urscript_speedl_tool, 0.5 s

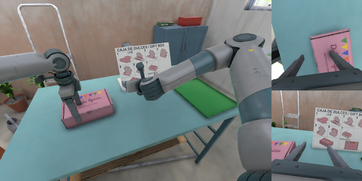R -21 359 550, -30 44 85, 95 4 32, 90. L -280 424 391, 1 100 -2, -36 2 93, 108. Base. Head -21 37. Camera 1313, 0 61 79, 100 0 0

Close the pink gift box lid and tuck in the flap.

speedl(in_tool([0.000, 0.000, 0.000, 0.00, 0.00, 0.00]), a=5) # right
rq_move(77) # right
speedl(in_tool([0.000, 0.000, 0.006, 0.00, 0.00, 0.00]), a=5) # left
rq_move(41) # left
set_base([0.000, 0.000, 0.000])
set_head([0.00, 0.00])
